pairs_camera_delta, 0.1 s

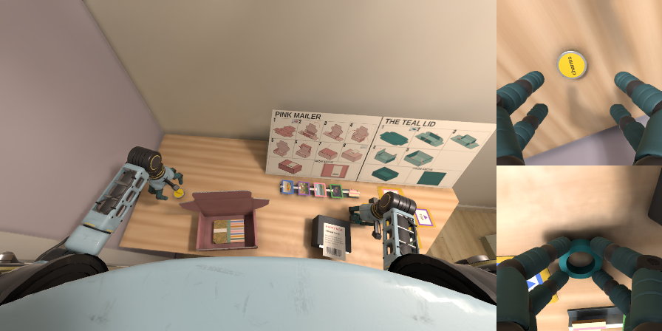R 454 217 749, 2 44 90, -98 -18 11, 17, tips 19 -15 130, 19 18 131, -19 21 131, -19 -19 131. L -315 87 729, -5 48 88, -57 71 -42, 65, tips 19 41 131, 19 -41 131, -19 -41 131, -19 41 131. Base. Head 0 60. Camera 775, 0 -50 -87

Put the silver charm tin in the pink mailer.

R: position x=+0 y=+1 z=+1 rotation rx=+0.0 ry=-0.1 rz=+0.0 grip=-15 thumb thumb_x=-1 thumb_y=+9 thumb_z=-4 index index_x=+0 index_y=-16 index_z=-7 middle middle_x=+0 middle_y=-17 middle_z=-6 ring ring_x=+0 ring_y=+18 ring_z=-7 | L: position x=+4 y=+17 z=+43 rotation rx=+0.9 ry=-4.2 rz=-6.2 grip=+1 thumb thumb_x=+0 thumb_y=+0 thumb_z=+0 index index_x=+0 index_y=+0 index_z=+0 middle middle_x=+0 middle_y=+0 middle_z=+0 ring ring_x=+0 ring_y=+1 ring_z=+0 | base forward=+0 left=+0 turn_left=+0.0
